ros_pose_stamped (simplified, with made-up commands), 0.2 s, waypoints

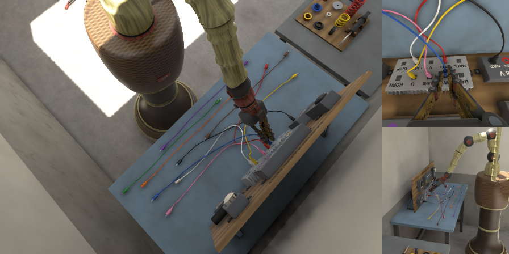R 659 210 138, 69 15 -71, -21 98 1, 12. Base. Camera 679 -134 1046, -25 12 -96, 55 83 -4
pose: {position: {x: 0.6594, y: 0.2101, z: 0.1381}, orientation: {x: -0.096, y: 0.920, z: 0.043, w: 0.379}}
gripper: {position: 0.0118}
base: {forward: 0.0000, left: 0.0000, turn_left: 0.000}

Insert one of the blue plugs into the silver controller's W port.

pose: {position: {x: 0.6667, y: 0.2119, z: 0.1403}, orientation: {x: -0.096, y: 0.918, z: 0.044, w: 0.382}}
gripper: {position: 0.0000}
